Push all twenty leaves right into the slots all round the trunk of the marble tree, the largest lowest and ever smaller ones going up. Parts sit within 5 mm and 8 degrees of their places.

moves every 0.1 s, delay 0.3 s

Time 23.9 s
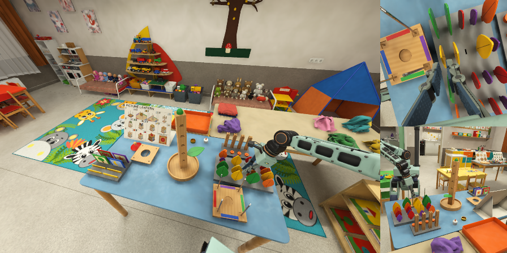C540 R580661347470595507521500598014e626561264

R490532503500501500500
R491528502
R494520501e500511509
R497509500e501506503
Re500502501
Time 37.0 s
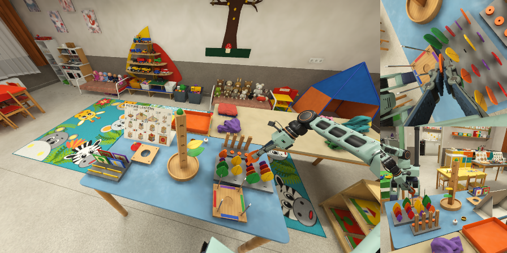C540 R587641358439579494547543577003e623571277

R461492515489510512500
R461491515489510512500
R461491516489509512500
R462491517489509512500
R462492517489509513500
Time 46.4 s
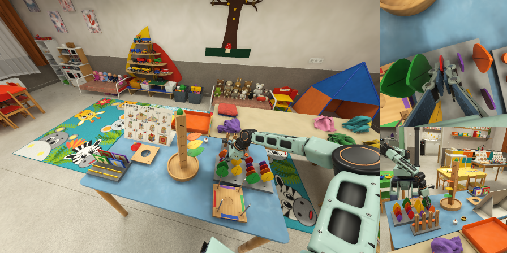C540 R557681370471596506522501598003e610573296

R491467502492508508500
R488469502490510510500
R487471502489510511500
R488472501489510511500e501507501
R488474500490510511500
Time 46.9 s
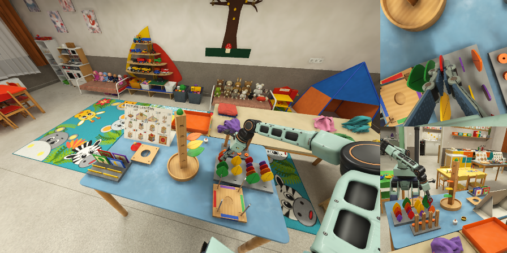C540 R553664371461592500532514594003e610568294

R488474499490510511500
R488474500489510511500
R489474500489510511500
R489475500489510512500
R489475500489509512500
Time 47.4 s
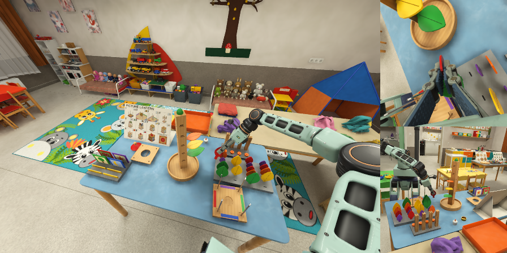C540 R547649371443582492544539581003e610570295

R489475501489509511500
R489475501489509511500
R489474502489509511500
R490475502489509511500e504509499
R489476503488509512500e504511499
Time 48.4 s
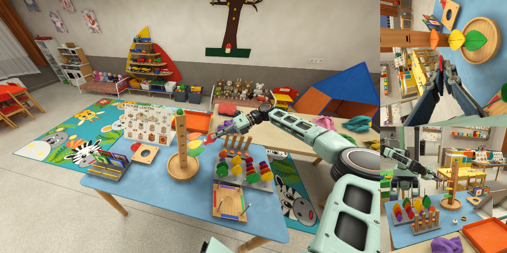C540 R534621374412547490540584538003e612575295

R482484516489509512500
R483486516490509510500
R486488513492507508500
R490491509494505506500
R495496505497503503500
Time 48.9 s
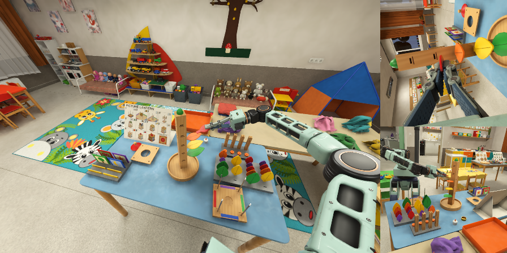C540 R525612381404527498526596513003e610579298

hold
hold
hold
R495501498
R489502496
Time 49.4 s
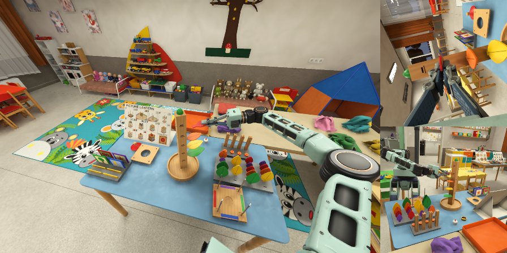C540 R522609384402521501522597506003e610580298

R485502495500500501500
R484503494
R487503496
R490502497
R491502497
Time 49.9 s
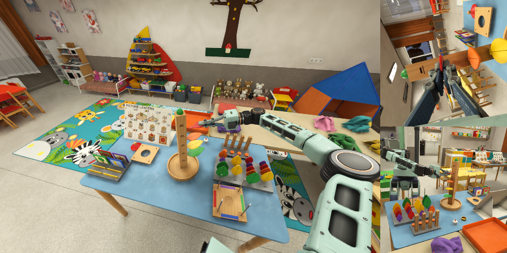C540 R518610382402521501521598506003e610580298

R492502498
R492502498
R493502497
R494502498
R495501499
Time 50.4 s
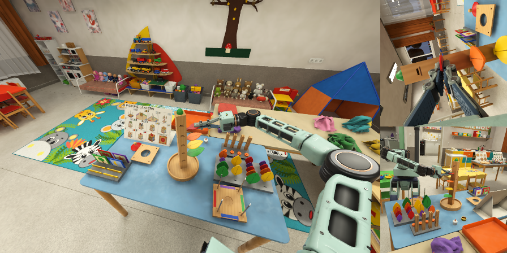C540 R512611380402521501521598506003e610581298

Re500504501
R499500499
hold
R500500500
R500500500500500500514
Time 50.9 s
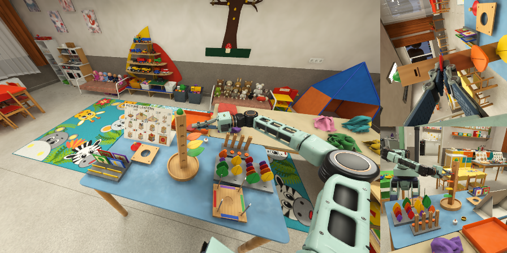C540 R510612380402521501521598506003e610581298

hold
hold
hold
R502500500
R510498500
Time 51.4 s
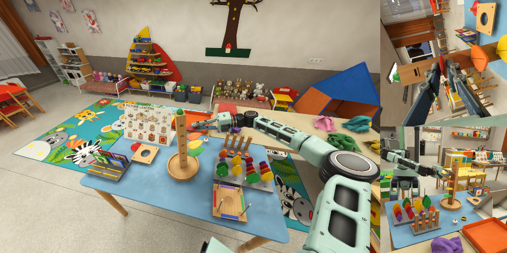C540 R509612379402521501521598506020e610582298

R521496500
R529496499502499498500
R531499499504498496500
R527507500507496493500
R520517500510494490500
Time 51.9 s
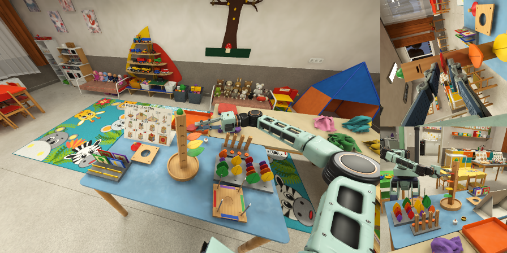C540 R517611379402522501522597508020e612580296

R515524500512493488500
R513526500513493488500
R512527501512492488500
R512527501512492487494
R512527501512492487500
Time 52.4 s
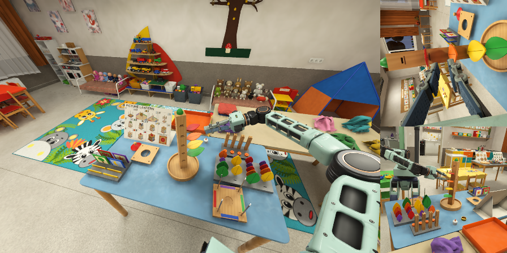C540 R529620379408539497536589529020e611578296

R513527500512492488500
R513526500511492488500
R513526500511491487500e497497502
R514526500511491487500
R514525500511491488500
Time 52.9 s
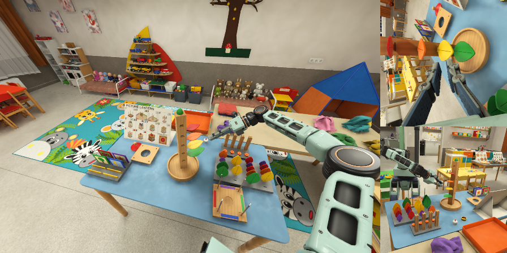C540 R535633380418557495547572551014e609577298

R515524500511490488500
R516524500511490488500
R517524500511490488500
R518524499511490488500
R518523499510489488500
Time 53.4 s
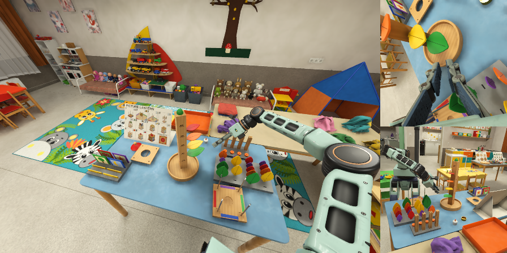C540 R543647380434575495549548573014e608575299

R518522499510489488500
R518522498510489488500
R520522498509489488500e503497495
R520520499509489488500
R518519499509489489500
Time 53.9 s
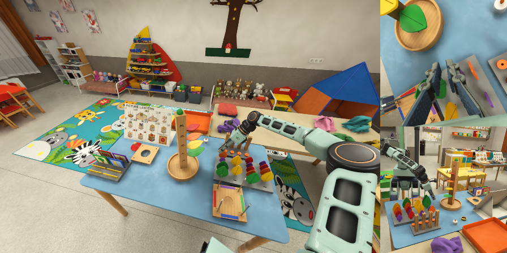C540 R554661379454589500538519591014e608572298

R515515498507491491500
R511511499504494494500
R506506500502496497500
R501501500501499499500
hold
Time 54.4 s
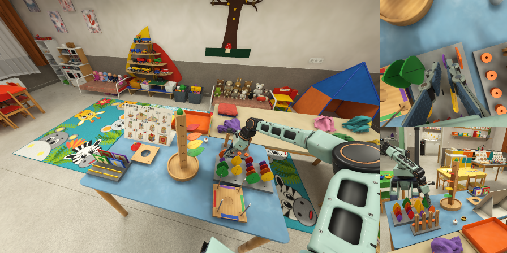C540 R563670378469595506522501597014e609570296

hold
R498508500
R495515500499501499500
R493521501
R492523502
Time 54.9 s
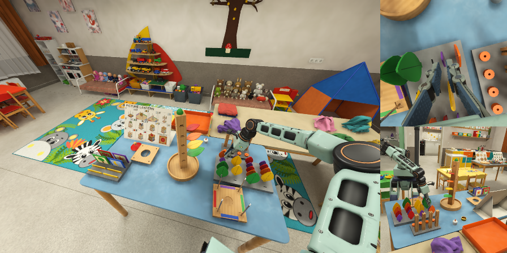C540 R563671378470595507521500598014e609570296

R494521501
R496515501
R498508501
hold
R500499500
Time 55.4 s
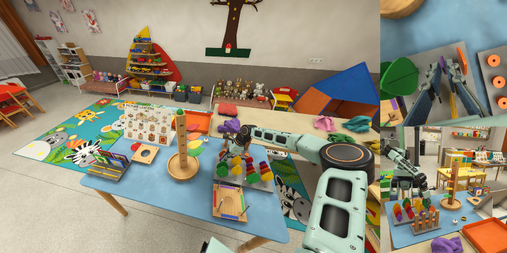C540 R560682379471596506522501598014e607575300

R500499500500500500486
hold
R500500500
hold
hold
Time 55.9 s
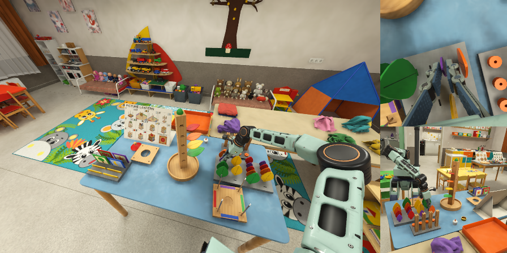C540 R559683379471596506522501598004e606576301

hold
R500499500
R500491500e502497497
R499482500500501501500e503493495
R497473498498503503500e503491495
R492468497495505505500
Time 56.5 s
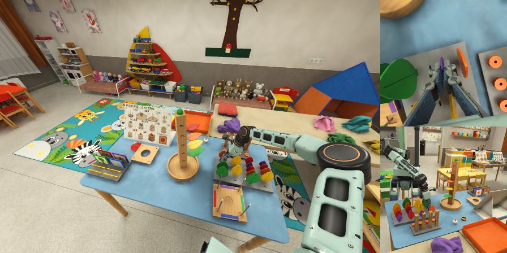C540 R559683379471596506522501598003e606576301

R489464496492507508500
R486463495490509510500
R486465495489510511500
R485466495489510511500
R485467495489510511500
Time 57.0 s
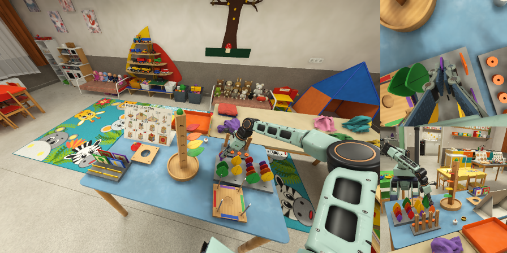C540 R556668378465594503529508595003e607571298

R485467496489510512500
R486466496489510512500
R487467496489509511500e503503498
R486467497489509511500
R487468498489509512500
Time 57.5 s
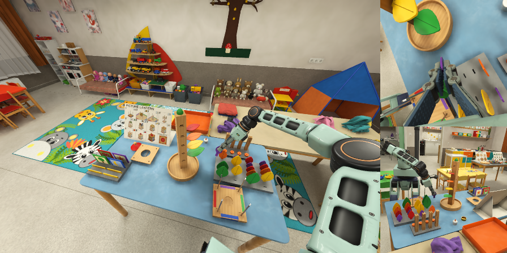C540 R548647375444583493544536582003e607568297

R487467498489510512500
R487466497489510512500
R487466498489509512500
R487467499489508512500
R487468501488508512500
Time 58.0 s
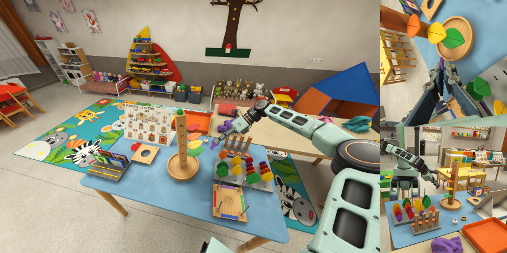C540 R541631374429569489547559566003e608569296

R488468502488509512500
R487468503489509511500
R486469504489509511500e504504497
R484471508489509511500
R483473511489509512500
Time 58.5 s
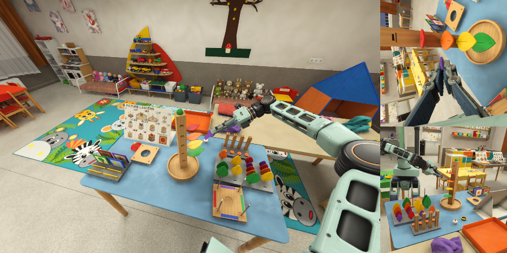C540 R533611374413548490541582540003e610568294

R481476514489509512500
R482480515490509511500
R485484514492507508500
R489489510494505506500
R494494505
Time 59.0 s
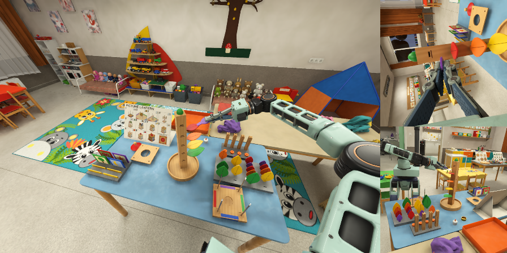C540 R524596379404528497527595515003e609570296

hold
hold
hold
R495501499
R490502497
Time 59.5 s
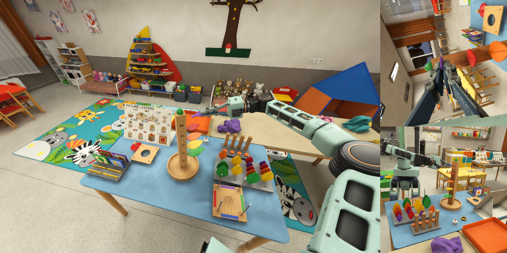C540 R520592383402521501521597507003e609570296

R487502496
R488502497
R489502497
R491502497500500501500
R492502497
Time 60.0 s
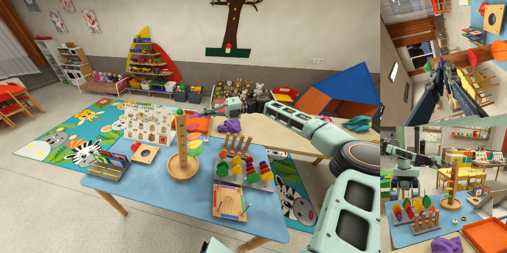C540 R516592381402521501521597507003e609570296

R492502498
R492502498
R492502498
R494502498
R495502498
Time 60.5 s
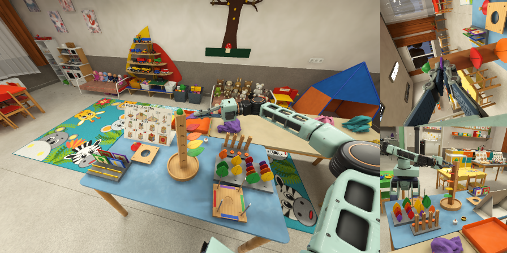C540 R511593380402520501520598507003e608570296

hold
hold
R500500500500500499514
hold
hold
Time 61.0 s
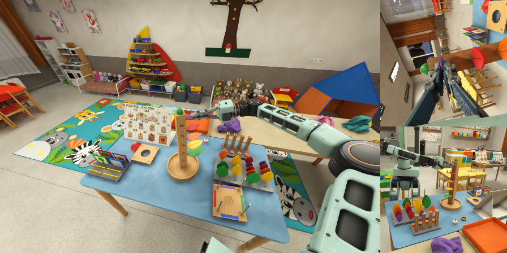C540 R508594379402520502520598507003e608570297

hold
R502500500
R510498500
R519496500
R523495501498502499500
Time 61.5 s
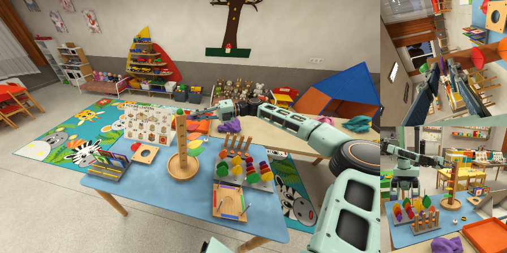C540 R508594379402521502521598507020e608569297

R521496504496504496500
R515498507493506492500
R509500509491508490500
R505502510490509488500
R503503510490510488500
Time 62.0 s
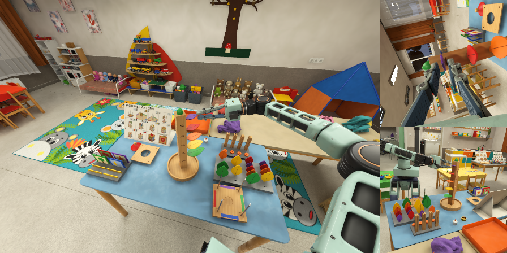C540 R518592380403525505525597502020e609564293

R501504510490510487500e484472497
R500505509490510487500
R498505508490510488500
R497505506490511488500
R497506505490511487500
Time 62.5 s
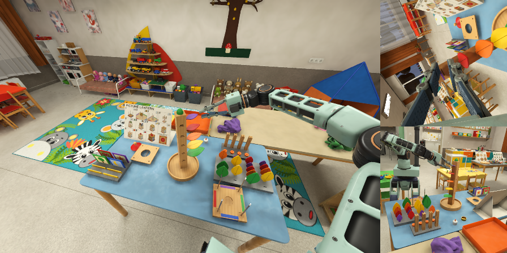C540 R521594386413548514545587478020e601549291

R497506504490510487500
R497505504491510488500
R497505503491511488540
R497504501491511488540
R497504500491511487540
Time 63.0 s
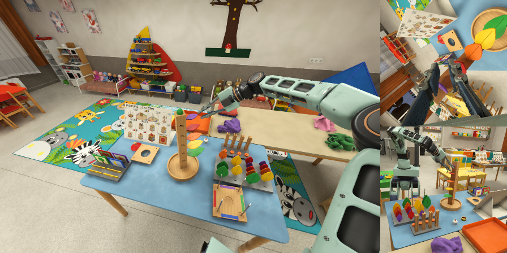C540 R519597389431570518556568453020e587536291

R498503499491511487540
R498502498491511488531
R497503496491511488500
R497503495491512487500
R495501493491512487500
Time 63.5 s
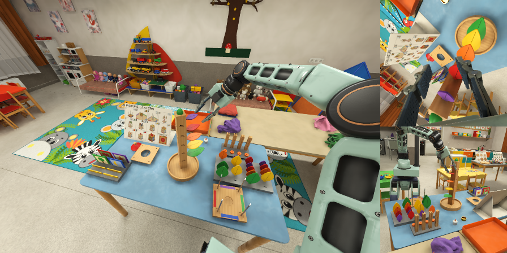C540 R518599389450585518558548434061e574529292

R493500492492511488500
R491499490492511488500
R487499489492512488500
R479498487492512487500
R475498487493511488500
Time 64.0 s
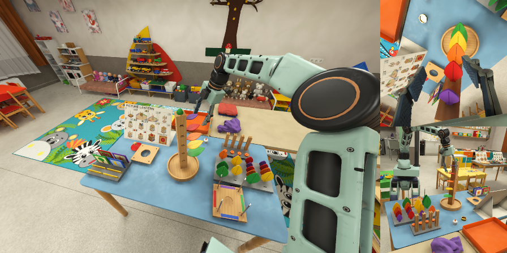C540 R516600386475596511549522416078e559527294

R476497488495509491500
R482498491496506493500
R491499495498503496500
hold
hold
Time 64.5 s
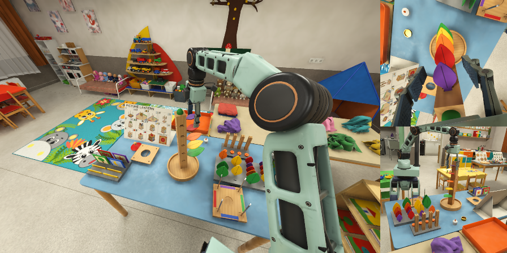C540 R506598380497600501533502406078e543529298

hold
R493503500500500501500
R486505498
R479508496500500501500
R475509494
